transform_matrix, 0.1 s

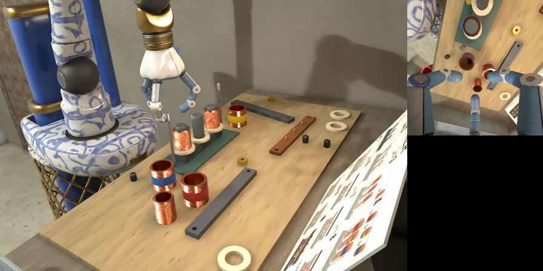R 429 16 196, -1 0 -100, 100 5 -1, 50, tips 0 -33 134, 28 16 133, -29 17 133. Base. Camera 993 -407 498, -65 60 -46, 71 70 -9
matrix: -0.046 0.999 -0.008 0.429 0.999 0.046 0.002 0.016 0.002 -0.008 -1.000 0.196; gripper: 0.050; thumb: 0.000 -0.033 0.134; index: 0.028 0.016 0.133; middle: -0.029 0.017 0.133
base: 0.000 0.000 0.000

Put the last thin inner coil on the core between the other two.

matrix: 0.028 1.000 0.002 0.460 1.000 -0.028 -0.004 -0.024 -0.004 0.002 -1.000 0.181; gripper: 0.051
